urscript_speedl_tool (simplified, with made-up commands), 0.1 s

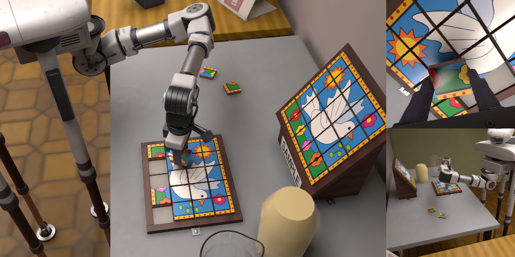R -39 891 736, 0 100 7, -29 7 -95, 50. Base. Camera 960, 0 73 68, 100 1 0

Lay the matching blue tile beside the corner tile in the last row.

speedl(in_tool([-0.187, 0.032, 0.022, 0.10, -0.02, -1.13]), a=5)
rq_move(148)
set_base([0.000, 0.000, 0.00])
